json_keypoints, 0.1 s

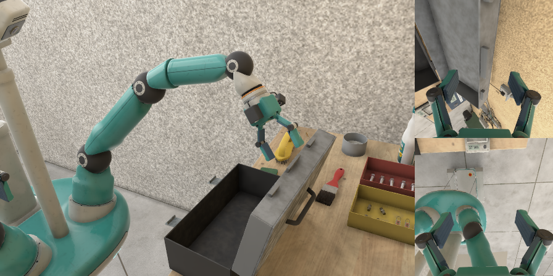R 330 -266 432, 0 0 -100, 0 -100 0, 96. L 690 245 360, 61 -26 -75, 76 -5 64, 80. Camera 919 -451 828, -46 73 -51, 86 50 -7
{"right": {"points": [330.4, -266.0, 552.1, 330.3, -208.0, 432.1, 330.3, -324.0, 432.1]}, "left": {"points": [616.6, 275.5, 449.2, 728.3, 242.1, 391.7, 652.1, 247.5, 327.3]}}

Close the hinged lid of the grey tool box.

{"right": {"points": [330.3, -266.0, 552.1, 330.3, -208.0, 432.1, 330.3, -324.0, 432.1]}, "left": {"points": [618.2, 274.5, 447.8, 729.9, 241.0, 390.3, 653.7, 246.5, 325.9]}}
